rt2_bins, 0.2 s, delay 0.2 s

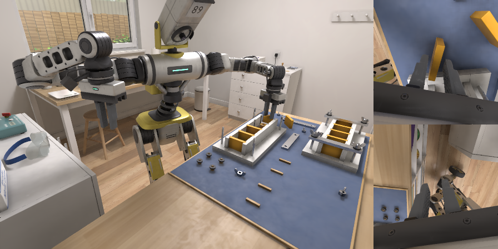R 330 -350 201, 0 0 -100, -78 -62 0, 22. L 279 408 54, 0 0 -100, 100 -1 0, 26. Base. Camera 904 -432 452, -78 46 -42, 50 86 1

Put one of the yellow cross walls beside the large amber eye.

0 128 128 128 128 128 128 205 128 128 128 128 128 128 194 128 128 128
